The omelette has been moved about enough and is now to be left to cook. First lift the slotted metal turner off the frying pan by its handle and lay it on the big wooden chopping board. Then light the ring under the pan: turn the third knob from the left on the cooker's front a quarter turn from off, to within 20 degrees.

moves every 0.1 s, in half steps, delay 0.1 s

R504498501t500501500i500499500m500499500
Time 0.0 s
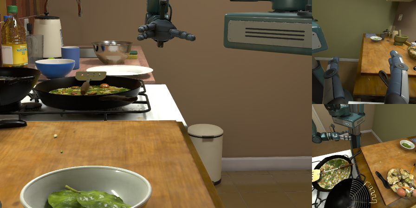C513 R508521528510507401401493489106t500437622i510562623m490562623e511460578

R496500507503502503500t500509500i500491500m500491500
R482504518509504507500t500512500i500488500m500488500
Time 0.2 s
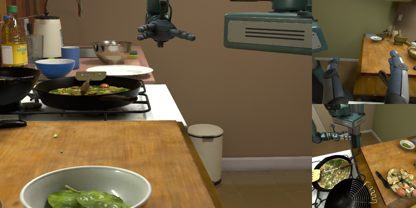C513 R507521528510508401401492490106t500439623i510560624m490560624e511460579

R462510533515508513500t500511499i500489499m500489499
R441514548522510517500t500508499i500490499m500490499
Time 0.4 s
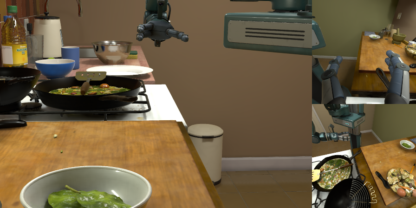C513 R503522532507513401401488492088t500448623i510551624m490551624e512459579

R428518557528512520500t500507500i500489500m500489500
R421522561531514521500t500506500i500488500m500488500
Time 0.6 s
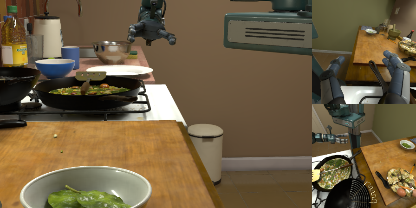C513 R495524538501524403402482494079t500452622i510545623m490545623e513458580

R416526562531514521500t500506500i500488500m500488500
R415530559534512520500t500507500i500489500m500489500
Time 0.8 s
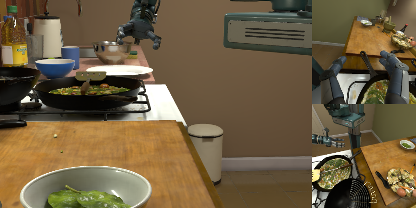C513 R485527545494535406403475496068t500455622i510538623m490538623e513458581

R414536553534510518500t500508500i500495500m500495500
R414540546533508516500t500508500i500496500m500496500
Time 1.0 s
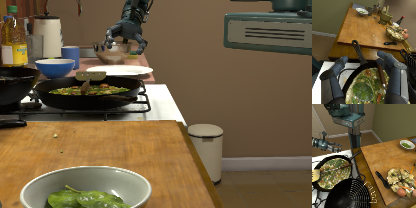C513 R476532551489546412405469496058t500460622i510533623m490533623e512460580

R418548533530508513500t500509500
R428556519526506510500t500499500i500496500m500496500
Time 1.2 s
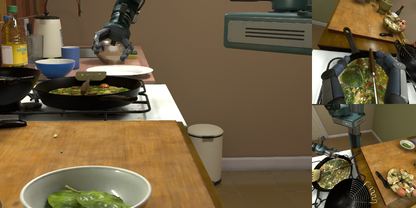C513 R466537555484555418406465495052t500465622i510532623m490532623e510465579

R449552504519504505500t500509499i500490499m500490499
R473536492510502503500t500504500i500498500m500498500
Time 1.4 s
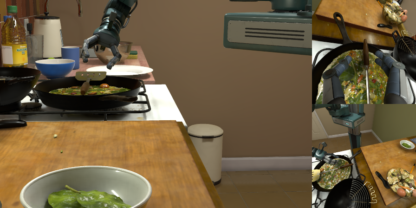C513 R460543556482560422407464493048t500465622i510528623m490528623e508471578

R491522489t500513498i500494499m500494499
R498512493t500499500i500505500m500505500
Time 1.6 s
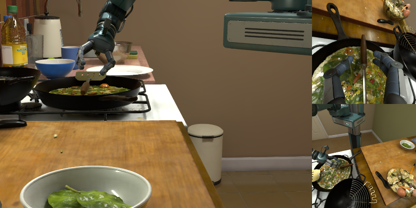C513 R458546555482561423407464493040t500471622i510526623m490526623e507473577

hold
hold
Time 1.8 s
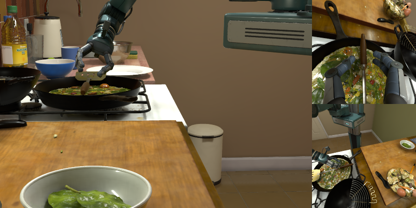C513 R458546555482561423407464493043t500471622i510528623m490528623e506474577

hold
hold
hold
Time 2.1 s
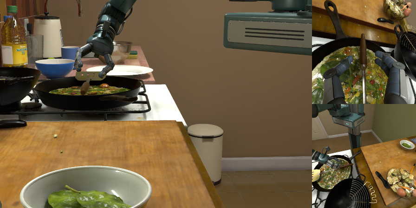C513 R458546555482561423407464493047t500469622i510531623m490531623e506474577

hold
hold
R506496500
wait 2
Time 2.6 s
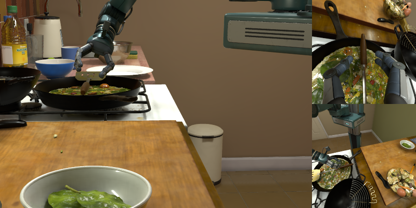C513 R458546555482561423407464493047t500469622i510531623m490531623e507473577

hold
R502508494t500505500i500495500m500495500
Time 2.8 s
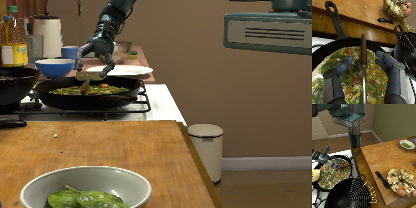C513 R458546555482561423407464493047t500469622i510531623m490531623e507473577

R499520487
R497532481t500505500
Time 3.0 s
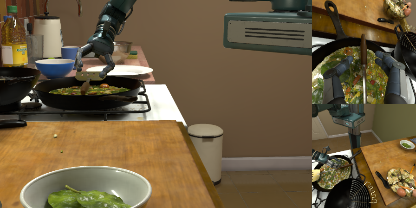C513 R458547554482561423407464493044t500471622i510529623m490529623e506475576

R494538477501500502500t500505500i500495500m500495500
R493532479t500505500i500495500m500495500
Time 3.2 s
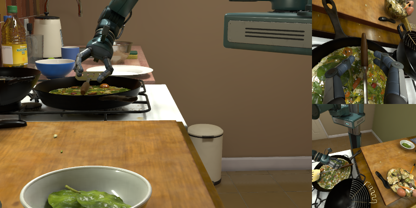C513 R457552552482561423407464493038t500473622i510526623m490526623e505478575

R496520486t500505500
R500510494t500505500i500496500m500496500
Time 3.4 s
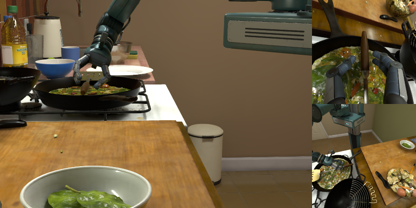C513 R456555550482561423407463493032t500476622i510523623m490523623e504481574

Rt500505500i500496500m500496500
R504498499t500505500i500496500m500496500
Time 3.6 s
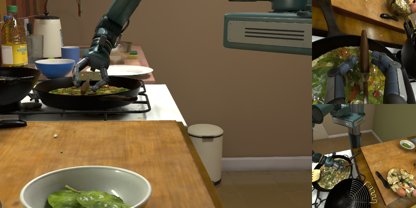C513 R455556549481561423407463493027t500479622i510521623m490521623e504482573

Rt500505500i500496500m500496500
Rt500505500i500496500m500496500
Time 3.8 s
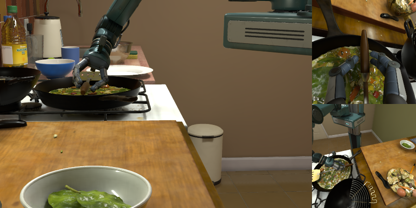C513 R456556549481562423407463493022t500482622i510519623m490519623e504481573

Rt500505500i500496500m500496500
Rt500505500i500496500m500496500
